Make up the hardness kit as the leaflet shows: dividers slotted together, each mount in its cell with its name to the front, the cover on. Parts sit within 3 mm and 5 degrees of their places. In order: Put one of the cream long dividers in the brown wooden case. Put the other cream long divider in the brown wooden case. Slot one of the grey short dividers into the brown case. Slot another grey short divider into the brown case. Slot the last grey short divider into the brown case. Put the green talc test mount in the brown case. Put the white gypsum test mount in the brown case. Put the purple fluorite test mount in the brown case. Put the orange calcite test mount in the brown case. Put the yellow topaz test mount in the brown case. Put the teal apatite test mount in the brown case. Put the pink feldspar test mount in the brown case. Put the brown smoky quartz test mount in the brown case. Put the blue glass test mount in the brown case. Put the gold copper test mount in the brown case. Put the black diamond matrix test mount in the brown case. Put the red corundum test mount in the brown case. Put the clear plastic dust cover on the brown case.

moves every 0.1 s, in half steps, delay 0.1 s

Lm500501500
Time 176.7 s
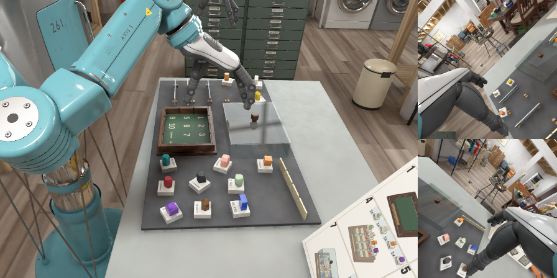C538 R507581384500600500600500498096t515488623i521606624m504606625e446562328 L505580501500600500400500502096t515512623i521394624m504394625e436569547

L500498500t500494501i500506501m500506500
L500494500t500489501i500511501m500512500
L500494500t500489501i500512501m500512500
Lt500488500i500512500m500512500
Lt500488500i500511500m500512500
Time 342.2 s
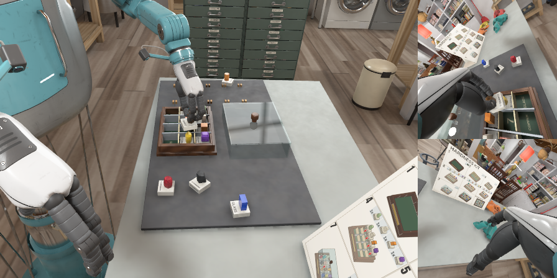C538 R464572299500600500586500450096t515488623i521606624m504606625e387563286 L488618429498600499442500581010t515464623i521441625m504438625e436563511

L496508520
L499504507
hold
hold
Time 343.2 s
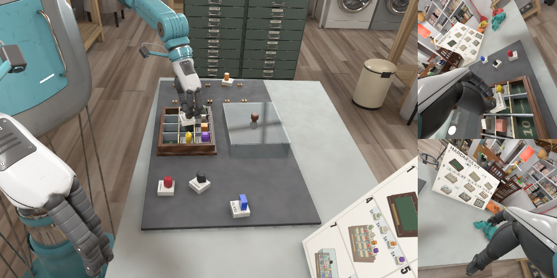C538 R464572299500600500586500450096t515488623i521606624m504606625e387562286 L487620433498600499446500584010t515464624i521441625m504438625e436559513

L499502502496530499500e532462512
L497502500494530500500
L500506500496526502500
L500508500499516502500
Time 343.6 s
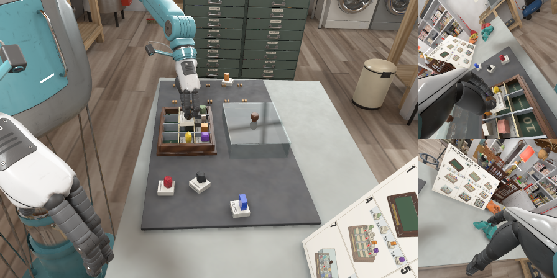C538 R464572299500600500586500450096t515488623i521606624m504606625e387562286 L487620433497600496462503592010t515464624i521441625m504438625e441553515

L500508500
hold
hold
hold
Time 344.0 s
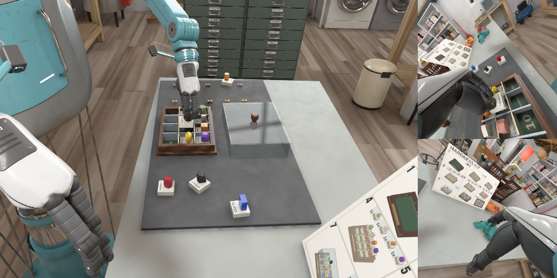C538 R464572299500600500586500450096t515488623i521606624m504606625e387562286 L487622433497600496466503594010t515464624i521441625m504438625e444551514

hold
L500500500
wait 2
L500506500498500499500
L500514500
L500516500
L500514500t499492498i500505498
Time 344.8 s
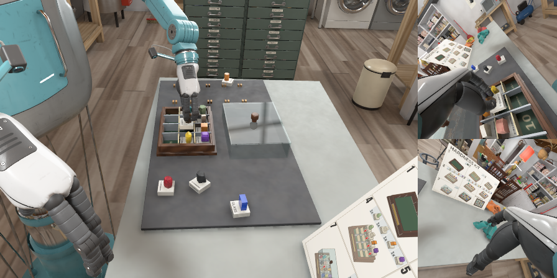C538 R464572299500600500586500450096t515488623i521606624m504606625e387562286 L487623433497600495466503594010t515464624i521441625m504438625e444552514

L502510501500496500500
L500508500
L500508500500502500500
L500506500500508500500
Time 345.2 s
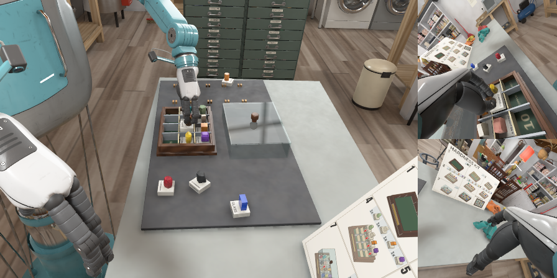C538 R464572299500600500586500450096t515488623i521606624m504606625e387562286 L487626433497600495465503594010t514464624i521442624m504438625e443554514

L500504500500504500500
L500502500500498500500
hold
L500500500
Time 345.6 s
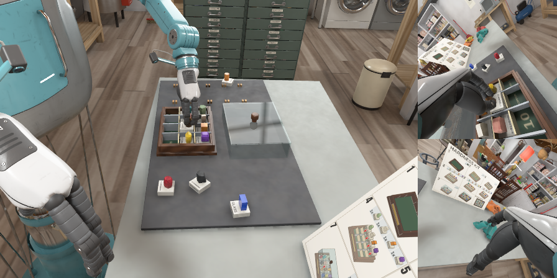C538 R464572299500600500586500450096t515488623i521606624m504606625e387562286 L487626433497600495467503594010t514464624i521442624m504438625e444554513

hold
hold
L500506500
L500512500
L500514500
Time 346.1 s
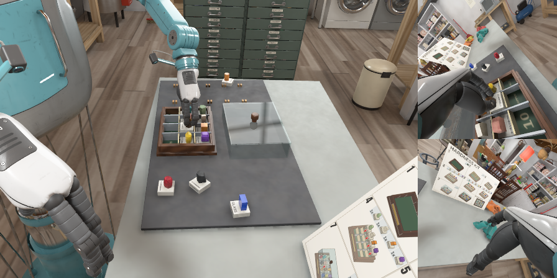C538 R464572299500600500586500450096t515488623i521606624m504606625e387562286 L487628433497600495466503594010t514464624i521442624m504438625e444555513

L500514500
L500514500
L500510500
L500506500
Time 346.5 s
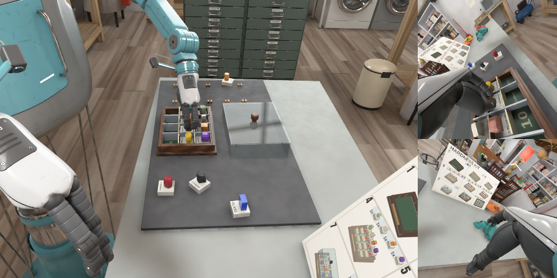C538 R464572299500600500586500450096t515488623i521606624m504606625e387562286 L487630433497600495466503594010t514464624i521442624m504438625e443556512

L500504500
hold
L500502500
hold
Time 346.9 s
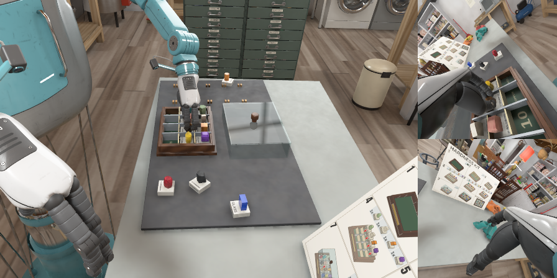C538 R464572299500600500586500450096t515488623i521606624m504606625e387562286 L487631433497600495467503594010t514464624i521442624m504438625e443557512

hold
hold
Lt500496499i500502500m500502500
Lt500501500i500501500m500501500
Li500499500m500499500
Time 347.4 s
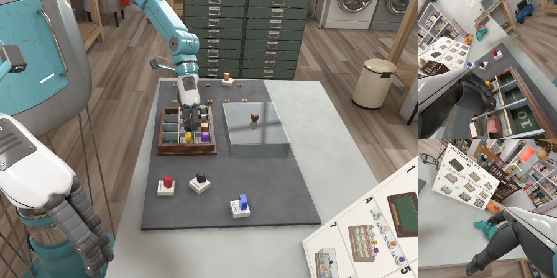C538 R464572299500600500586500450096t515488623i521606624m504606625e387562286 L487631433497600495467503594011t514465624i521441625m504437625e443557512

Lt500502500i500498500m500498500
Lt500502500i500497500m500497500
Lt500502500i500497500m500497500
Lt500503500i500497500m500497500
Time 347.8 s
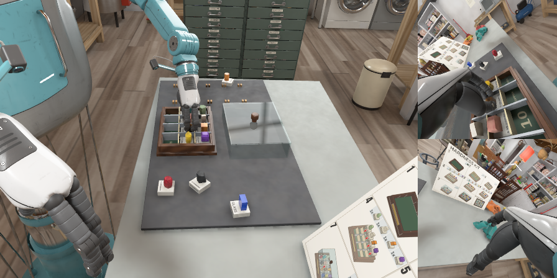C538 R464572299500600500586500450096t515488623i521606624m504606625e387562286 L487631433497600495466503594015t514467624i521439625m504435625e443557512

hold
Lm500498500
hold
L500492500m500498500
L500478500
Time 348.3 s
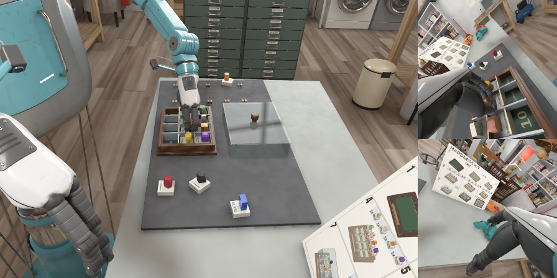C538 R464572299500600500586500450096t515488623i521606624m504606625e387562286 L487631433497600495466503594020t514470624i521437625m504432625e443557512

L500468500t500502500m500501500
L500464500t501502500i500499500m500503500
L504472493500496500500i500498500
L510486482500488500500t501501500
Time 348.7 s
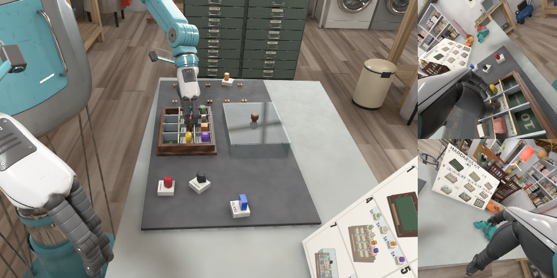C538 R464572299500600500586500450096t515488623i521606624m504606625e387562286 L487624433498600496466503594021t515471624i521436625m504434625e444553514

L522496458500474500500
L536500430503458500500
L550500404503444500500
L563500383501432498500
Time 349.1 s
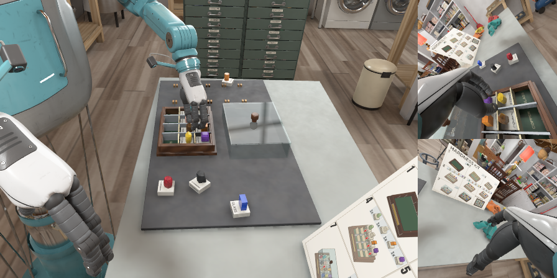C538 R464572299500600500586500450096t515488623i521606624m504606625e387562286 L494624420498600496441502581022t515472624i521435625m504435625e442572501

L568500371501424498500
L569498367504420498500
L569498367504420498500m501499500
L567500365503420500500e539516300
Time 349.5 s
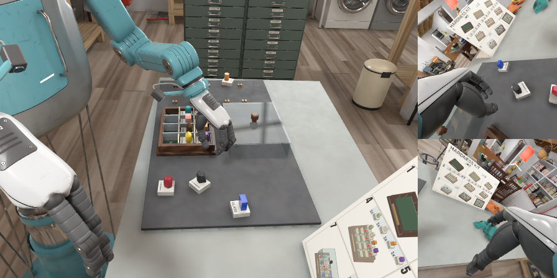C538 R464572299500600500586500450096t515488623i521606624m504606625e387562286 L509624393500600498407501537022t515472624i521435625m504435625e445592461

L562506372503426500500e564478332
L558512389503436500500e574452364
L544516417501450498500e561448397
L528516448501466498500e537458429
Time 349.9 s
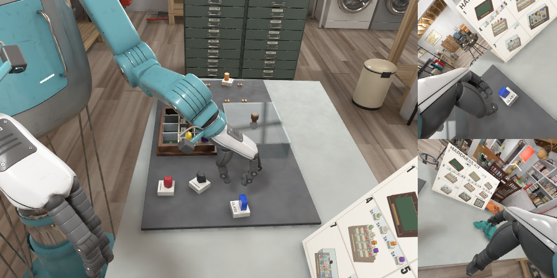C538 R464572299500600500586500450096t515488623i521606624m504606625e387562286 L520625371500600499400500494023t515472624i521435625m505434625e456588436

L515514473501482498500
hold
hold
hold
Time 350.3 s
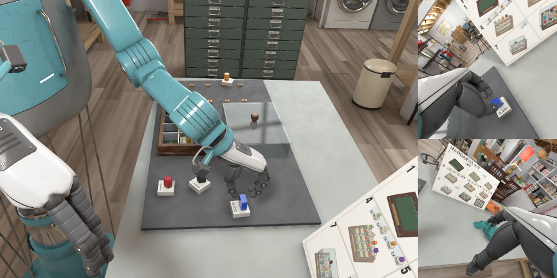C538 R464572299500600500586500450096t515488623i521606624m504606625e387562286 L523627366501600500402501482023t515472624i521435625m505434625e461582425

hold
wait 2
L500508500
L501518498500498500500
L501524498
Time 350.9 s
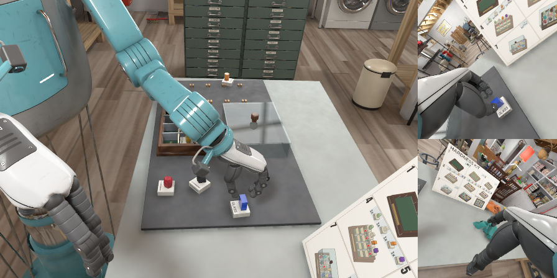C538 R464572299500600500586500450096t515488623i521606624m504606625e387562286 L523628366501600500402500482023t515472624i521435625m505434625e461582425

L500524500t500498500i500501500m500502500
L500522500i500499500m499500500
L500516500t500495499i500502500m500501500
Lt500498500i500503500m500503500
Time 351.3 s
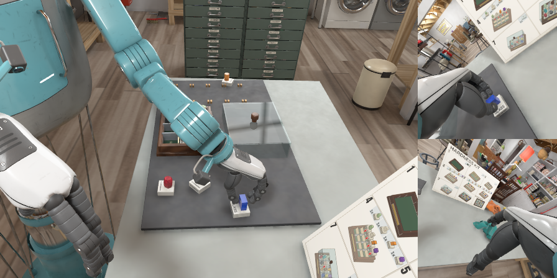C538 R464572299500600500586500450096t515488623i521606624m504606625e387562286 L523633366501600500402500482021t515470624i521435625m504435625e460582424

Lt500498500i500501500m500501500
Lt500501500m500501500
Lt500497500i500503500m500505500
Lm500505500
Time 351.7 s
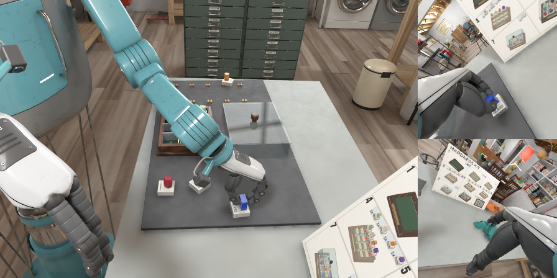C538 R464572299500600500586500450096t515488623i521606624m504606625e387562286 L523633366501600500402501482016t515468624i521437625m504437625e460582424

Lm500505500
Lt500497500i500504500m500505500
Lt500502500m500499500
Li500504500
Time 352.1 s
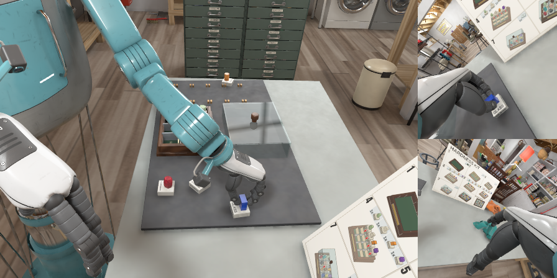C538 R464572299500600500586500450096t515488623i521606624m504606625e387562286 L523633366501600500402501482011t515467624i521441625m504441626e460582424

Lt500497499i500500499m500502499
Lt500491498i500502499m500504499
Lt501489497i500504498m500505498
Li499506498
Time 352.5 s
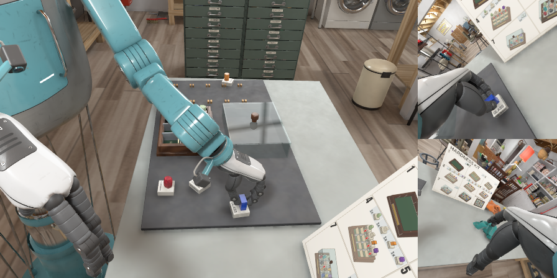C538 R464572299500600500586500450096t515488623i521606624m504606625e387562286 L523633366501600500402501482009t516465624i521441625m504442625e460582424

hold
Lt500492498m500504499
Li500506498
hold
hold
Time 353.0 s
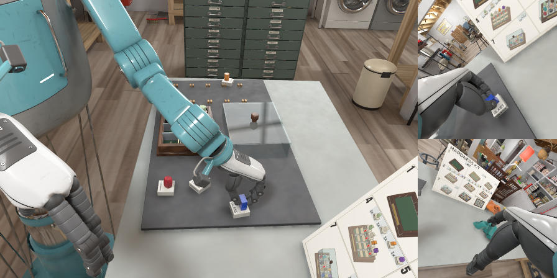C538 R464572299500600500586500450096t515488623i521606624m504606625e387562286 L523633366501600500402501482009t515465624i521442625m504442625e460582424

L500474500
L499448502
L494428508
L486428520500502503500
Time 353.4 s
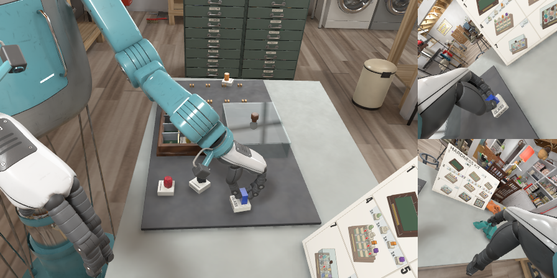C538 R464572299500600500586500450096t515488623i521606624m504606625e387562286 L523624366501600500402501482009t515465624i521442625m504442625e461582426

L472452539500504503500
L455482559500506500500e484528568
L440498580500508500500
L428502594502508501500
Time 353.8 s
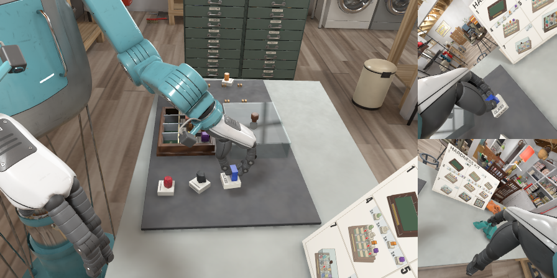C538 R464572299500600500586500450096t515488623i521606624m504606625e386562286 L514618378500600499401500486009t515465624i521442625m504442625e457587439

L420502603500508503500
L415502606499508502500
L408502611500508500500e442506629
L405504611502508501500
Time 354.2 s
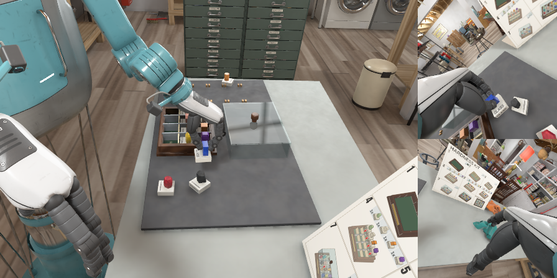C538 R464572299500600500586500450096t515488623i521606624m504606625e386562286 L499618397500600498400500492009t515465624i521442625m504442625e448592457

L412504604500508503500
L422504591500508503500
L444504565
L465504541502502501500
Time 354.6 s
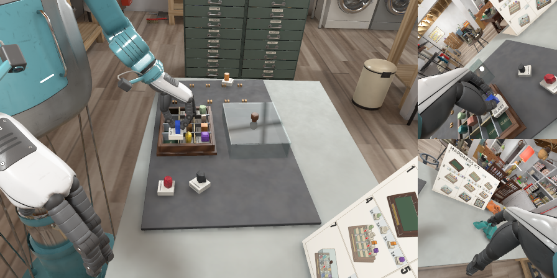C538 R464572299500600500586500450096t515488623i521606624m504606625e387562286 L481618417499600498400499498009t515465624i521442625m504442625e435588483

L484502518
hold
L499500502
hold
L500500500
hold
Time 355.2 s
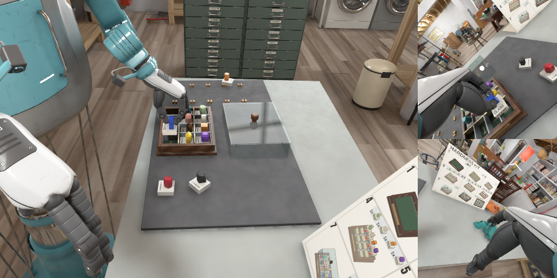C538 R464572299500600500586500450096t515488623i521606624m504606625e387562286 L478619421499600498400499498009t515465624i521442625m504442625e431585490

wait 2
L500506500503500500500
L501512498
L501516498503500500500
L500520500503500500500t499491498i500504499m501504498e503500500
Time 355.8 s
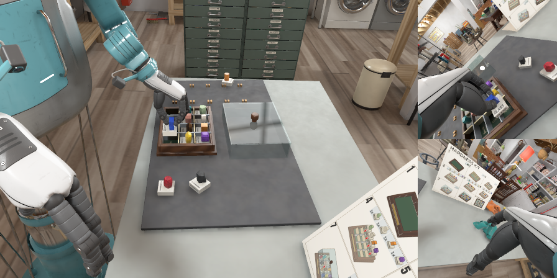C538 R464572299500600500586500450096t515488623i521606624m504606625e387562286 L478620421499600500400499498009t515465624i521442625m504442625e431585489

L500520500e502498501
L500520500e499498502
L500520500
L500522500
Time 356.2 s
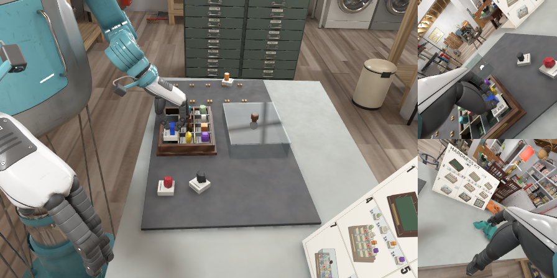C538 R464572299500600500586500450096t515488623i521606624m504606625e387562286 L478625420499600501400499498009t515465624i521441625m505442625e431585489

L500524500
L499522502
L500518500
L500514500
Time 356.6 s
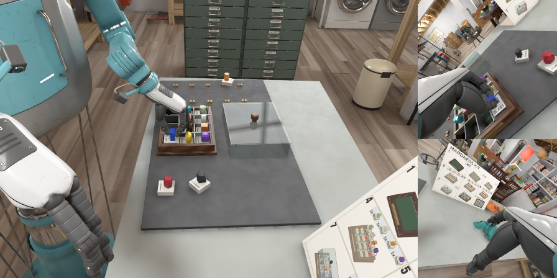C538 R464572299500600500586500450096t515488623i521606624m504606625e387562286 L478629421499600501400499498009t515465624i521441625m505442625e430585489

L500510500
hold
hold
hold
hold
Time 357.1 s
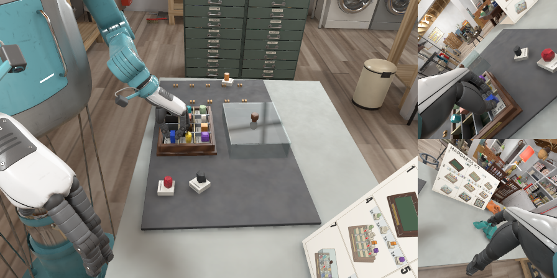C538 R464572299500600500586500450096t515488623i521606624m504606625e387562286 L478631421499600501400499498010t515466625i521441625m505442625e430585489

L500504500t500496499i500502499m500503499
Lt501500500i500501500m500501500
Lt500501500i500499500m500499500
Lt500501500i500498500m500498500
Lt500502500i500497500m500497500
Lt500503500i500496500m500496500
Lt500503499i500495500m500495500
Lt500502500i500494501m500495501
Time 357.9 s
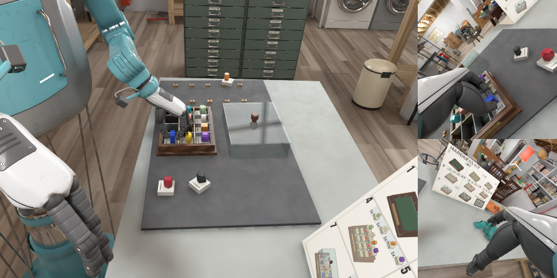C538 R464572299500600500586500450096t515488623i521606624m504606625e387562286 L478631421499600501400499498015t515469625i521440624m505439625e429585489

Li500494501m500495501
hold
L503490500t500504500i500490501m500492501
L503470500i500489502m500492501
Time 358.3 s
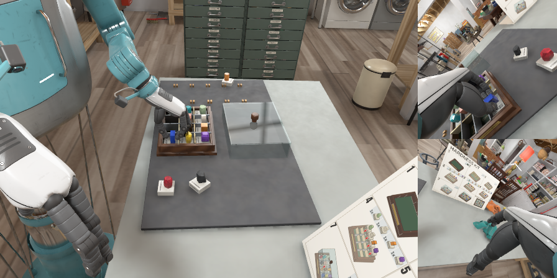C538 R464572299500600500586500450096t515488623i521606624m504606625e387562286 L478631421499600501400499498022t515471625i521434625m505434625e429585489

L502454501t500503500i500495501m500496500
L502448504500498500500i500502500m500501500
L505460515500492500500i500505500
L514480533500482500500m499502500e504492511
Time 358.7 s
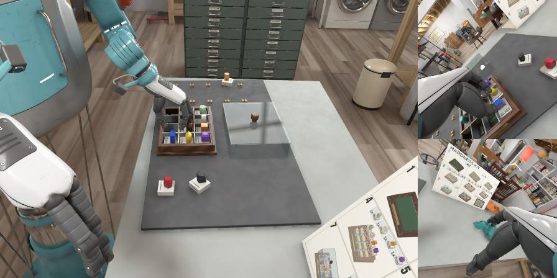C538 R464572299500600500586500450096t515488623i521606624m504606625e387562286 L479621422499600501400499496028t515474625i521431626m505431626e431585489

L524496558500470500500i500502500e497486521
L533500581500460500500
L541500603500448500500
L551500622500438500500
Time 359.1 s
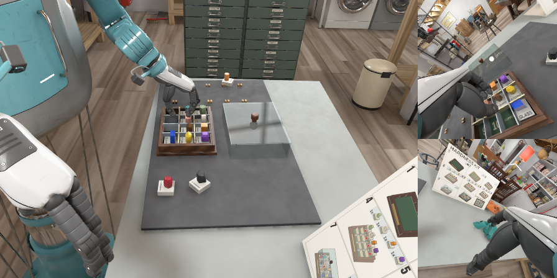C538 R464572299500600500586500450096t515488623i521606624m504606625e387563286 L484621435499600500404499473026t515474625i521433626m504432625e430582493

L556502635501430498500e484488518
L558502641503428500500e492494509
L558500641503428500500e501500498
L558500641501426498500e515504492
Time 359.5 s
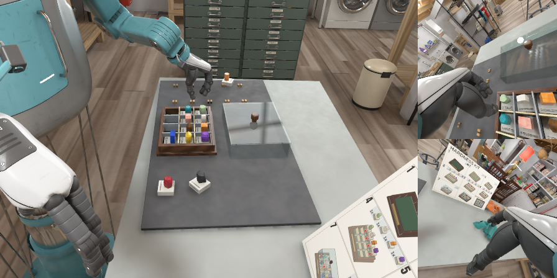C538 R464572299500600500586500450096t515488623i521606624m504606625e387563286 L496621463499600499428499430026t515474625i521433626m504432625e426580497

L558500641501426498500e530506489
L560500643503426500500e546504486
L558500639503430500500e559498487
L554502630503434500500e569492487
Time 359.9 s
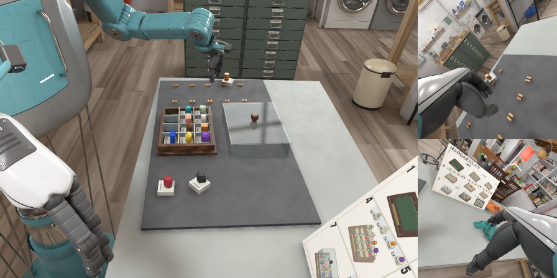C538 R464572299500600500586500450096t515488623i521606624m504606625e387562286 L509621496499600499480499402026t515474625i521433626m504432625e435580495

L547512614501440498500e569488487
L542524593503452497500
L530530567504466498500
L518526544503478500500
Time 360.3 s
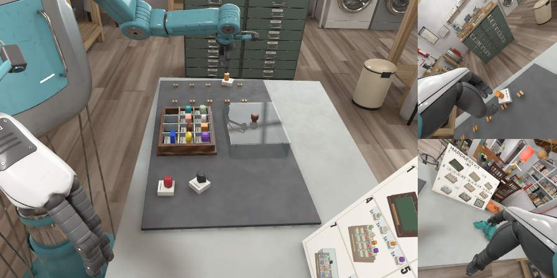C538 R464572299500600500586500450096t515488623i521606624m504606625e387562286 L517625517500600499516499401026t515474625i521433626m504432625e448578492

L509518523503488500500
L505508510
hold
hold
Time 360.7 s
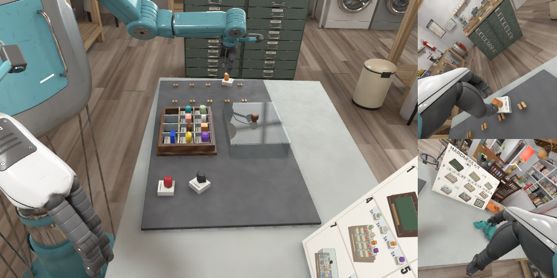C538 R464572299500600500586500450096t515488623i521606624m504606625e387562286 L519627520500600500521500402026t515474625i521433626m504432625e451577491

L501500498500500500500
hold
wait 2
L500508500
L501518498
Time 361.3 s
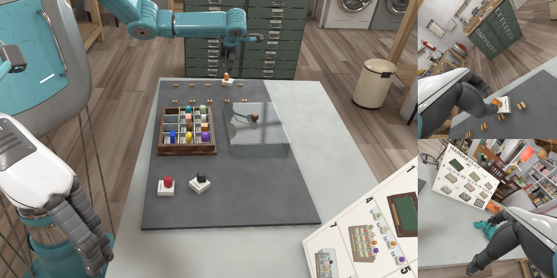C538 R464572299500600500586500450096t515488623i521606624m504606625e387562286 L519627520500600500521500402026t515474625i521433626m504432625e451577491

L501524498
L500526500t500496500i500503500m500503500
L500522500t501496499i500503499m500501499
L500514500t501492498i500506498m500503499
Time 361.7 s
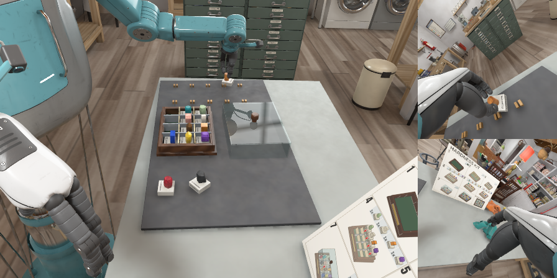C538 R464572299500600500586500450096t515488623i521606624m504606625e387562286 L519633520500600500521500402022t515471624i521435626m504434625e451578489

L500506500t500499500i500501500m500501500
Lt500497500i500502500m500502500
Lt500495499i500504500m500502500
L500500500t500493498i500505499m500503499
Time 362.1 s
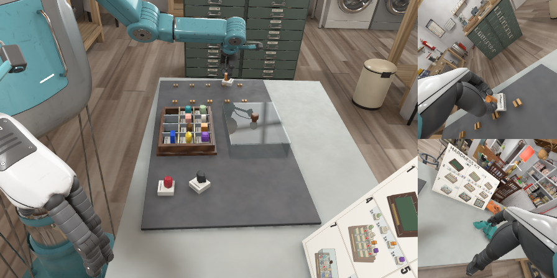C538 R464572299500600500586500450096t515488623i521606624m504606625e387562286 L519634520500600500521500402015t515467624i521438625m504436625e451578489

Lt501493498i500505498
Lt500497499i500503499
hold
hold
Lt501497499
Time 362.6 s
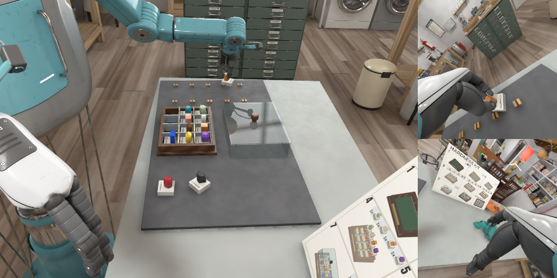C538 R464572299500600500586500450096t515488623i521606624m504606625e387562286 L519634519500600500521500402012t515466623i521440625m504437624e451578489

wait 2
L500476500
L501450498
L502426494500504500500
L505420488500512500500
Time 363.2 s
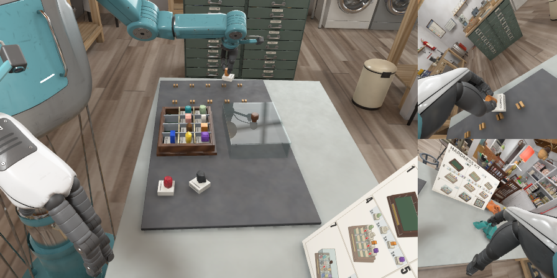C538 R464572299500600500586500450096t515488623i521606624m504606625e387562286 L519625519500600500520500402012t516466623i521440625m504437624e451577491

L510438479500526500500t501496499i499504499m501501500e488484527
L513466466500540500500t501495499i499505499m501502500
L513486451499556502500t501494499
L512496437497568500500
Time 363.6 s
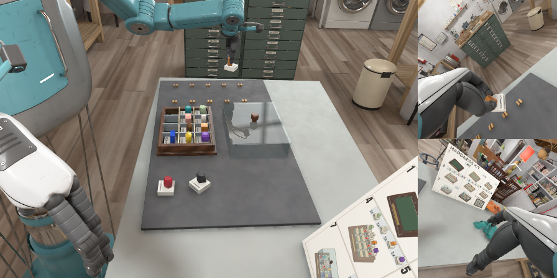C538 R464572299500600500586500450096t515488623i521606624m504606625e387562286 L522616512500600500492500400012t516465623i521440625m505438625e447575496

L507500424498582499500t501493498i500506498m500502499
L497500414498590499500m500503499e445488534
L485500406497596500500t501493498e442480540
L476500401497598500500e445474540
